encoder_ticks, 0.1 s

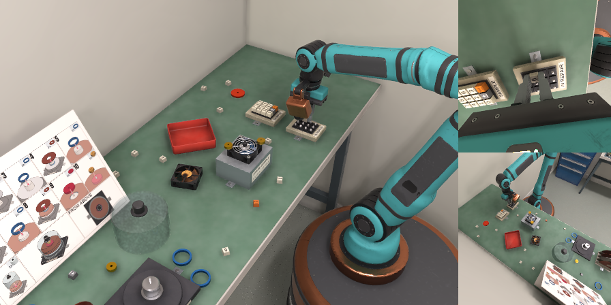R joints 7 -24 133 0 71 -107, 391 -42 845, 0 0 -100, -99 -16 0, 16. Base. Camera -305 1113 1817, 51 -57 -65, -75 -67 -1
2131,1774,3558,2049,2861,834,16,0,0,2048

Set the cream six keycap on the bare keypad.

2131,1773,3558,2049,2862,834,30,0,0,2048
